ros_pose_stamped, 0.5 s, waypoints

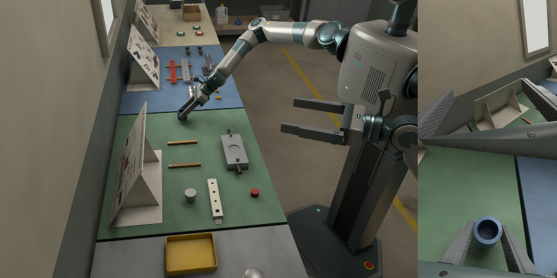R 612 -607 903, 64 -24 -73, -36 -93 -1, 50. L 586 184 1363, 66 -74 -7, -75 -66 -5, 128. Base. Camera 1071 744 1829, -33 -72 -61, -91 41 0
right_pose: {position: {x: 0.6122, y: -0.6067, z: 0.9031}, orientation: {x: 0.915, y: -0.170, z: 0.361, w: 0.064}}
right_gripper: {position: 0.0496}
left_pose: {position: {x: 0.5856, y: 0.1835, z: 1.3628}, orientation: {x: 0.661, y: -0.316, z: 0.628, w: 0.263}}
left_gripper: {position: 0.1280}
base: {forward: 0.0000, left: 0.0000, turn_left: 0.000}

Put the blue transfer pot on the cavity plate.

right_pose: {position: {x: 0.5506, y: -0.4177, z: 0.9350}, orientation: {x: 0.924, y: 0.112, z: 0.363, w: -0.048}}
right_gripper: {position: 0.0396}
left_pose: {position: {x: 0.5851, y: 0.1844, z: 1.3628}, orientation: {x: 0.661, y: -0.315, z: 0.628, w: 0.264}}
